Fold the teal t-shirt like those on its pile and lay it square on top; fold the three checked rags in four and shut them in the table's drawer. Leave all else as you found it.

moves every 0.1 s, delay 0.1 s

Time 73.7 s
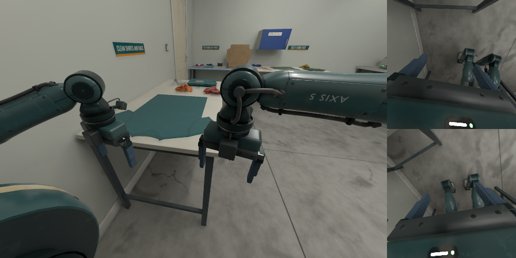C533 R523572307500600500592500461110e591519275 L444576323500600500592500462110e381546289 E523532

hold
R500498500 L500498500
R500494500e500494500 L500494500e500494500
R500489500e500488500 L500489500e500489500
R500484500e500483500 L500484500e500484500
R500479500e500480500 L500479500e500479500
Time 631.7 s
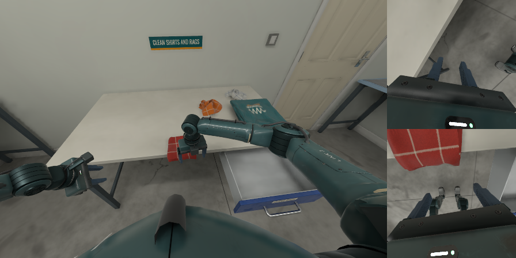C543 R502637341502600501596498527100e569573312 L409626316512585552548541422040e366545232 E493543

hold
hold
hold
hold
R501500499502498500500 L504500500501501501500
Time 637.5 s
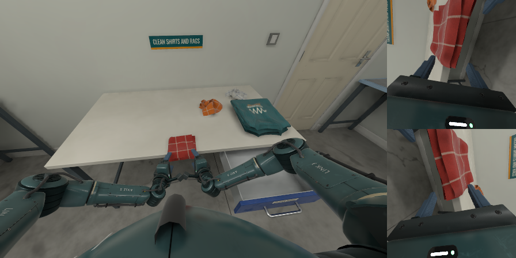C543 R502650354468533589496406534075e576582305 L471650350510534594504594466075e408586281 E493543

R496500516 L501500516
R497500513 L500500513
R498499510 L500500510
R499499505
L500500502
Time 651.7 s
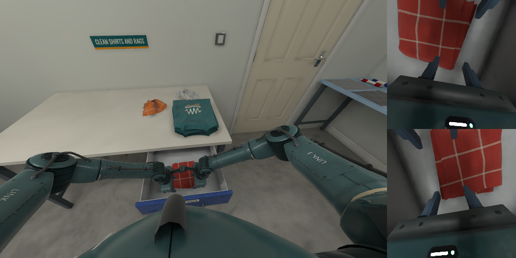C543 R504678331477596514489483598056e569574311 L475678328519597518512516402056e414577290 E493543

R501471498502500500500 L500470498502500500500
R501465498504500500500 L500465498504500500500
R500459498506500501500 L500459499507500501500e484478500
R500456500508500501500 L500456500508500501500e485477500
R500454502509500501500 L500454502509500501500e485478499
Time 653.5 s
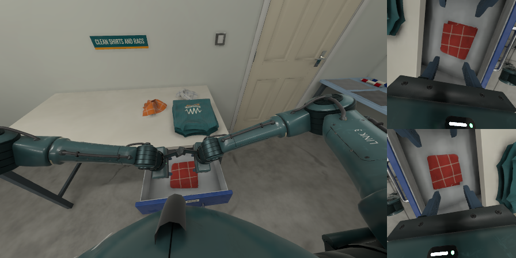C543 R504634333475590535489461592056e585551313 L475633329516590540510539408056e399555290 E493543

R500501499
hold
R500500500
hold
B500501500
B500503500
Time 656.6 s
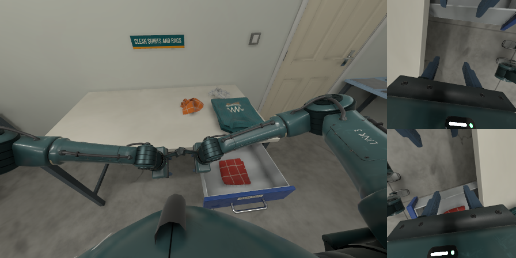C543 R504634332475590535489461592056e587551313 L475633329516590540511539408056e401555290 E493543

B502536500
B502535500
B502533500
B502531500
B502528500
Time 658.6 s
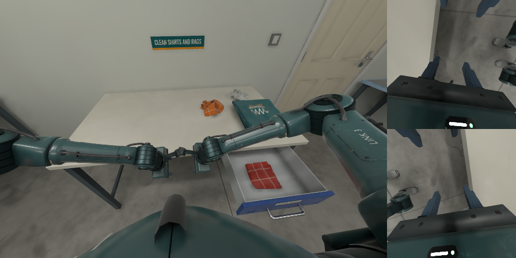C543 R504634332475590535489461592056e585551311 L475633329516590540511539409056e400555287 E493543

B561507500
B564507500
B564507500
B563507500
B558507500
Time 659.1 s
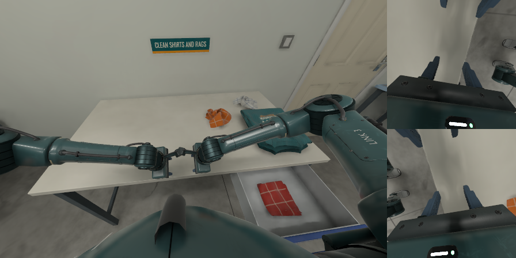C543 R504634332475590535490461592056e585551310 L475633329516590540510539408056e400555286 E493543

B551506500
B542504500
B531503500
R501499499 B518502500
hold
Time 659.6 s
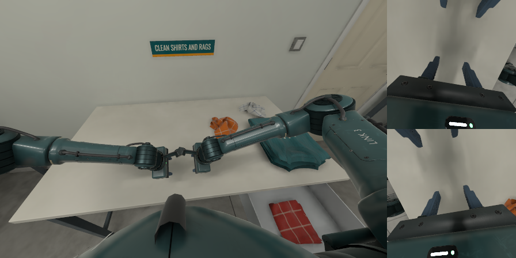C544 R504634332475590535489461592056e585551312 L475634329516590540510539408056e400555288 E493543

hold
hold
hold
hold
hold
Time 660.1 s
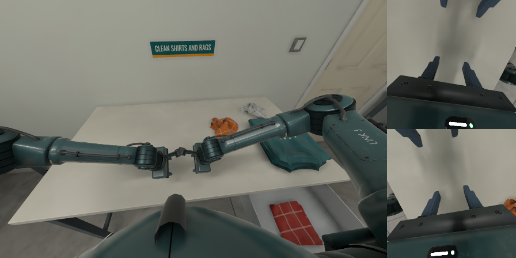C543 R504634332475590535489461592056e585551313 L475633329516590540510539408056e399555289 E493543

hold
R504496506500498499496 L496498499501500499500
R509492513500496497489 L491495497501501498500
R514488520499494495500 L485492495502501498500
R517486524499492494491 L481490494503501497500
R520485529499490494500 L478490492503502496500
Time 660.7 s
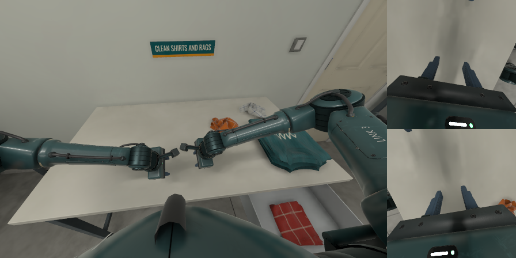C543 R507631337477591534483462591045e586547313 L472631328518589542510540409056e395554286 E493543

R521486532499489493491 L476490491503502496500
R522488533499489493500 L476491490503502497500
R523491533499490492492 L476493489503502497500
R523494533499490492500 L476495489503502496500
R523496533499489493494e497496501 L475497488503502495500
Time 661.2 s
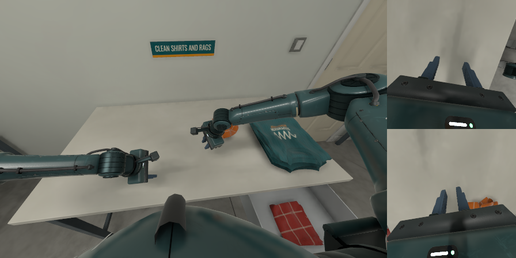C543 R519624354483595528462468587019e589538312 L459626323525585546510545411056e381551272 E493543

R523498533499489493500 L475498487504502495500
R523500533499489493495 L475499486504502496500
R524503533498488493500 L476499485503503496500
R524504533498488493500 L476500484503503496500
R523506531498489493500 L477500484503502496500
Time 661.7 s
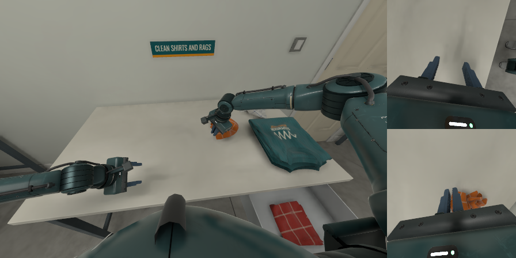C543 R532623371490597522442477578007e587539313 L446625316534580550510550414056e371549251 E493543

R520506529498491493493 L478500485503502496500
R517506523499493495500 L482500488502502496500
R512505517499494496500 L487501491
R507504509 L493501495501501499500
R502501504
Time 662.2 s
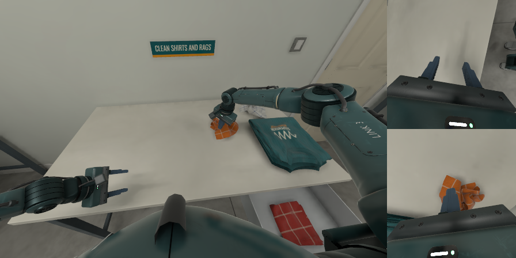C543 R542626384498599517428487568000e580546315 L435625308541575552510553416056e367547233 E493543

R500500500501500500500
R500500500
hold
hold
hold
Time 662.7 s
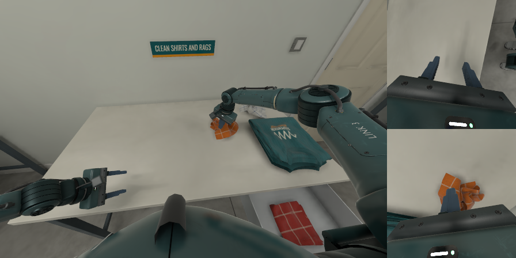C543 R542627385498598517427487568000e579546315 L435625308541575552510553416056e367547232 E493543

hold
L501500499
hold
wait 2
R501502502499502500500
R503505504499506501500
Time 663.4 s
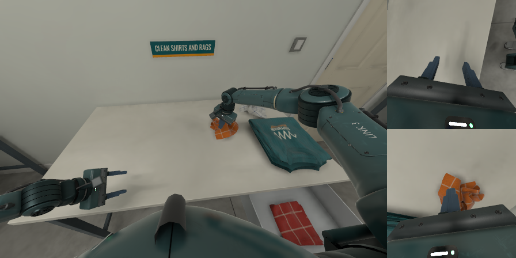C543 R542627385498598517428487568000e579546315 L435625308541575552510553416056e367547232 E493543

R504509505498509501500
R505512506497511501500e487508501
R505516506497513501500
R504518505497514502500
R503520504497514502500 L500500500
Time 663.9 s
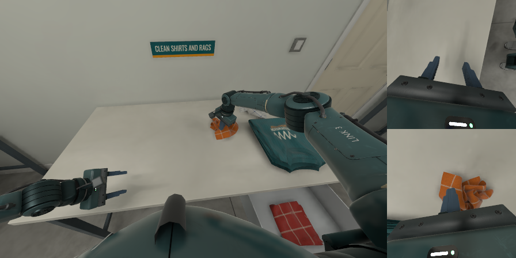C543 R545633388499599513442489581000e573551316 L435626308541575552510553416056e367547232 E493543

R503521504498513501500
R501522502498511501500
R500521501498509501500
R500518500499506500500
R499514500499504500500
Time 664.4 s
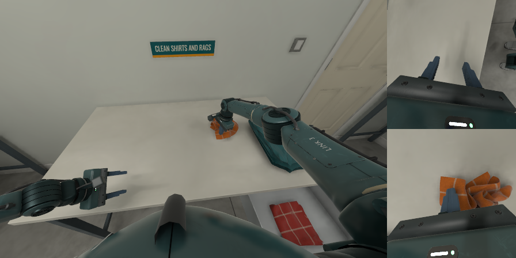C543 R546643389499600509459491591000e562562316 L435626308541575552510553416056e367547232 E493543

R500507500500502500500
R499503499500501500500
R502500501
hold
hold
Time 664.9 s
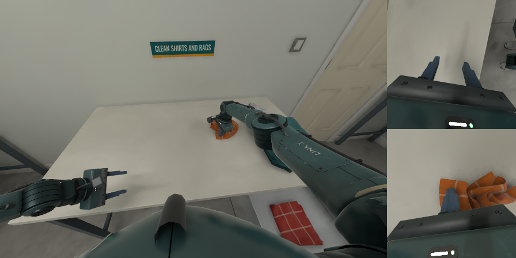C543 R545647389499600509463492593000e556566315 L435626308541575552510553416056e367547232 E493543

hold
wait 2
R500501500
R500502500
R500503500
hold
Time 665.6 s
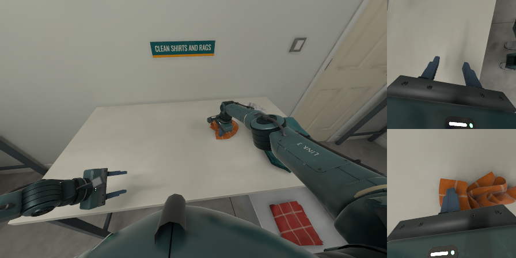C543 R546648389499600509463492593000e555567314 L435626308541575552510553416056e367547232 E493543

R500503500
hold
R500502499 L500500500
R499502498
R498502496500499500500
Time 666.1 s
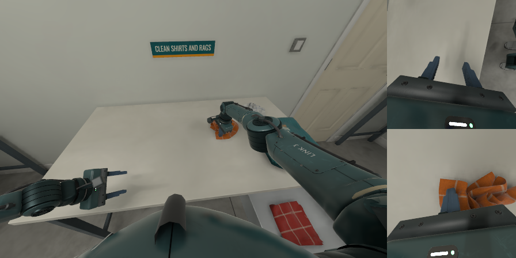C543 R546648389499600509463491593000e552568314 L435626308541575552510553416056e367547233 E493543

R497502491500497500500
R497502487500496500500
R495502484499496500500
R494502480499495500500
R494502476500494500500
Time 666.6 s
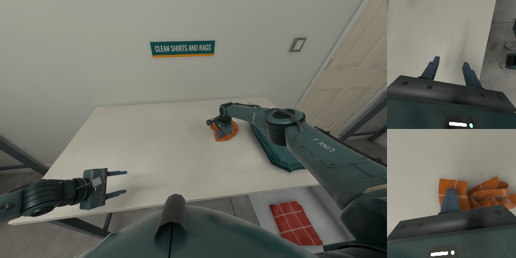C543 R544648386499600509459491591000e567562315 L435626308541575552510553416056e367547232 E493543

R493502473500493501500
R491502470499492501500
R490502468499491500500
R490502466499490500500
R489502464499490500500
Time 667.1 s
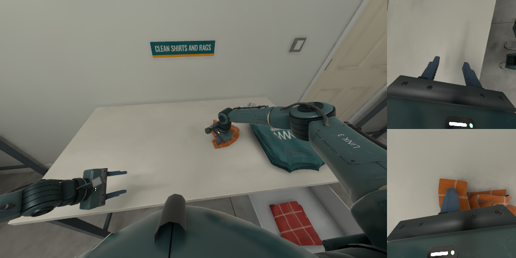C543 R540648371498600509447491584000e580556314 L435626308541575552510553416056e367547232 E493543

R489502462499490500500
R489502462499489500500
R489502462499489500500
R488502461499489500500
R489502461499490500500
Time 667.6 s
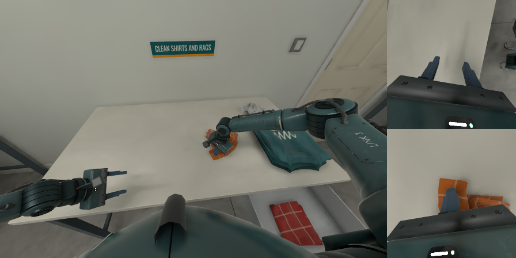C543 R533648353496600508432491573000e587553312 L435626308541575552510553416056e367547232 E493543

R489502463499490500500
R490502465499490500500
R491502466499491500500
R491502469500492500500
R492502472500492500500
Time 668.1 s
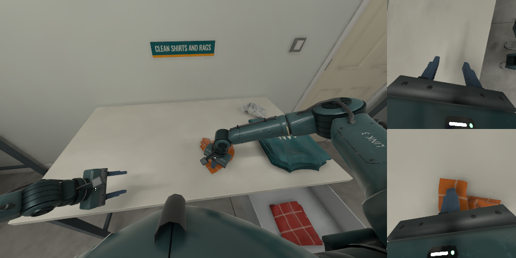C543 R528648336495600507421492561000e590552311 L435626308541575552510553416056e367547232 E493543

R493502474499493500500
R494502477499494500500
R495502481499495500500
R496502485499496500500
R497502489499497500500
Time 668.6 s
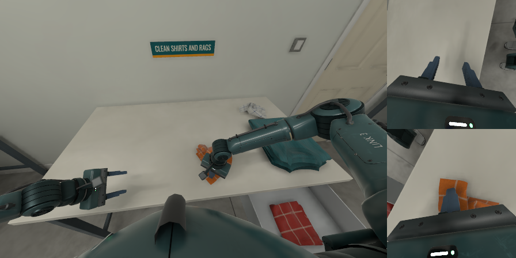C543 R524648323494600507414492550000e589553311 L435626308541575552510553416056e367547232 E493543

R498502493
R500502496
hold
hold
hold
L507500504498499499496
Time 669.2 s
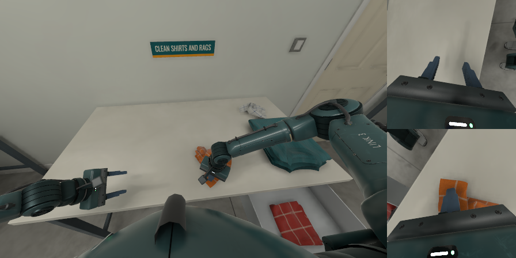C543 R523648320494600506412492547000e589553311 L435626308541575552510553416056e367547232 E493543

L516501509496498498487
R500502499 L524502515494498498500
L530504518492497497490
L535505521491496497500
L537505522491496496490
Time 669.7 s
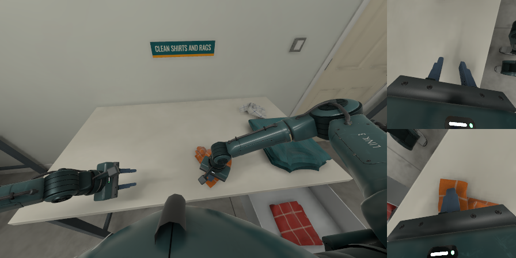C543 R523648320494600506412492547000e589553311 L444626313542577547514546412034e369549246 E493543

L537505523490496496500e522503551
L537506524490496496492
L537506525491496497500
L537506524491496497495
L537507524491496497500
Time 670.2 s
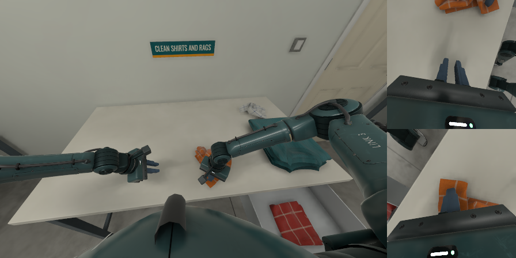C543 R523648320494600506412492547000e589553311 L465629326545582537524528407017e381552272 E493543

L536508525491496497497
L535510525491496497500
L535511525491496497500e536506528
L534511524492496497500
L530510522493496497493
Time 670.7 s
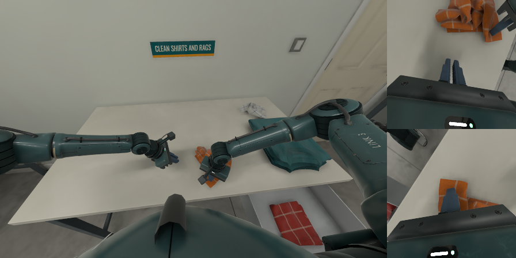C543 R523648320494600506412492547000e589553311 L484634339547584525532510406007e400555290 E493543

L524508518494497498500
L517506513496498499500
L509503507498499499500
hold
hold
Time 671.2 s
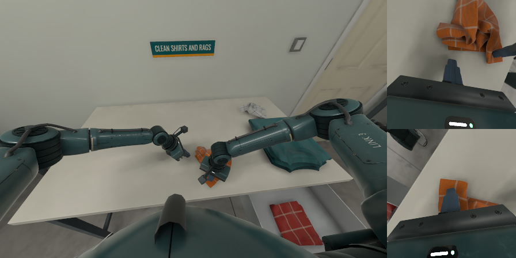C543 R523648320494600506412492548000e589553311 L495638347549585520537500407000e413560296 E493543

hold
L500500501
hold
L502501501500499500500
L506501501500497501500
L510503502500495501500
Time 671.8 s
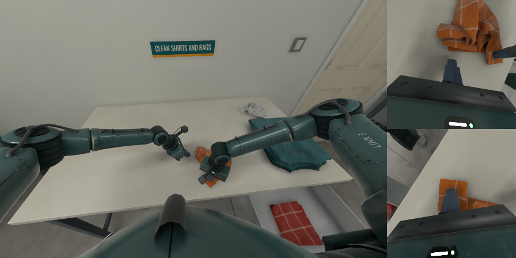C543 R523648320494600506412492547000e589553311 L496638347549585520538500407000e413561296 E493543

L513504503499493501500
L514507504499492501500e517497507
L515508505499491501500e519498507
L514510506500491502500e519503505
L512511505500493502500
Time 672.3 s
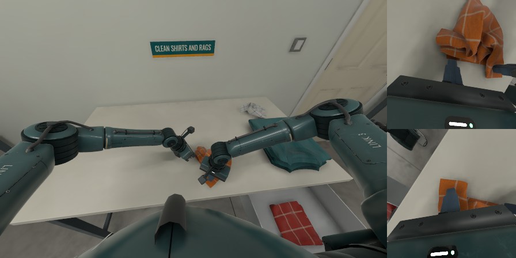C543 R523648320494600506412492548000e589553311 L502641349545586525549500413000e421560300 E493543

L509510505500495501500
L506508504
L504506503
hold
hold
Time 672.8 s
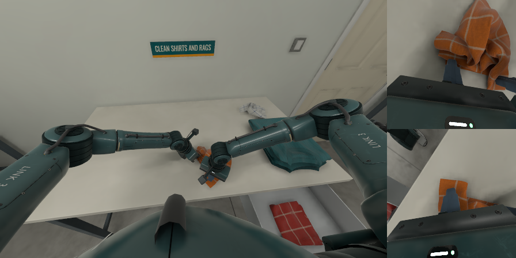C543 R523648320494600506412492547000e589553311 L507646352541587528556500417000e428564300 E493543

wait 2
L501501501
L503501502
L503502502
L502502502
L501502501
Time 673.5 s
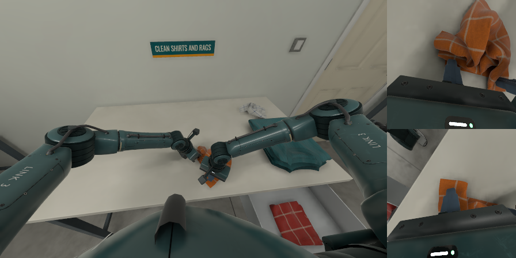C543 R523648320494600506412492547000e589553311 L508646352541587528555501417000e429564301 E493543

L500502500
hold
L499503500
L499503499
L498503498499499500500
R501503499500499500500 L495503497499498500500
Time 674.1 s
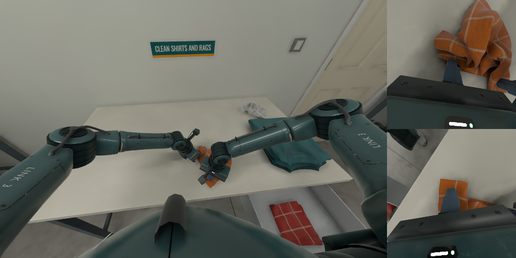C543 R523648320494600506412492547000e589553311 L508647352542586528555501417000e429565301 E493543

R501502499 L492503496500497501500
R501502499499499500500 L489503494500495501500
R501502499499499500500 L487502492499494500500
R502502498500499500500 L483503490499493500500
R502502498500498500500 L482503489500492501500
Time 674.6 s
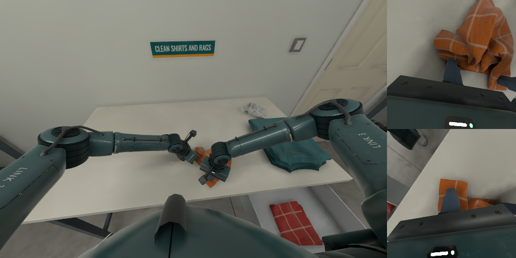C543 R523648320494600506412492546000e589553311 L504647350540586531561500421000e425564300 E493543

R502502498499498500500 L480502487500491501500
R503502499499498500500 L478503485499490500500
R503502499499498500500 L476503484499489500500
R503502498500498500500 L475503483500488501500
R503502498500497500500 L474503482500487501500
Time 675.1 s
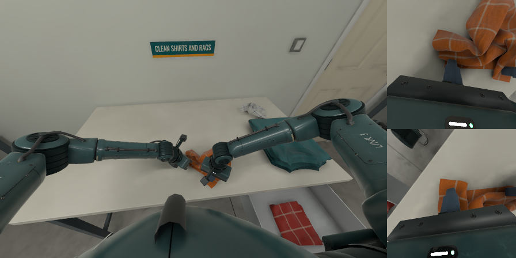C543 R523648319493600506410491543000e590553311 L494647343535586537573500432000e414565295 E493543

R502502498 L474503481499487500500
R502502498499497500500 L474503480499487500500
R503502498 L474503480500487501500
R503502498500497500500 L474502480500487501500
R503502499 L475503479499487501500
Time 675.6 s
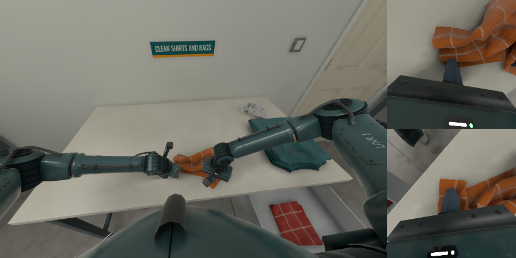C543 R524648318493600505408491538000e591552311 L481647333525586544587500450000e402570287 E493543

R503502499500498499500 L477503480499488500500
R503502499500498499500 L478503480499488500500
R502502499500497500500 L479503481499489501500
R502502499 L481503482500490501500
R502502499499498500500 L483502484500491501500
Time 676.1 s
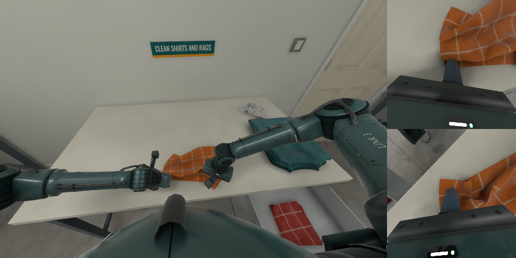C543 R525648318493600506407492535000e591552310 L470647324516586548595500468000e393573277 E493543

R502502499 L485502486499492500500
R502502499500499500500 L487503488499493500500
R502502499500499500500 L490502490499494500500
R502502499 L493502492499496501500
L495502495500497501500
